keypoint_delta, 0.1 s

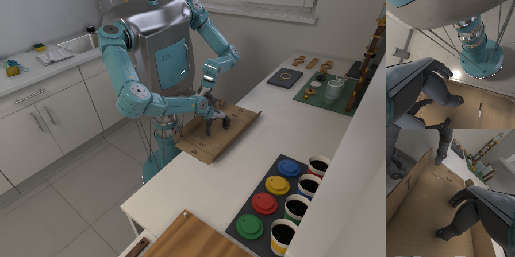R 62 728 881, 1 100 0, 86 -1 50, 75, tips 14 -1 124, 21 90 125, 4 88 125. L 18 682 994, 34 94 4, 92 -34 17, 61, tips 15 -9 125, 21 -84 125, 5 -86 125. Base. Camera 743, -5 63 78, 100 7 0

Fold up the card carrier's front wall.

R498512499492498497500501501t499499500i500499500m499506501 L523501478485505527498499506t500500500i501500500m498505499 B500500500
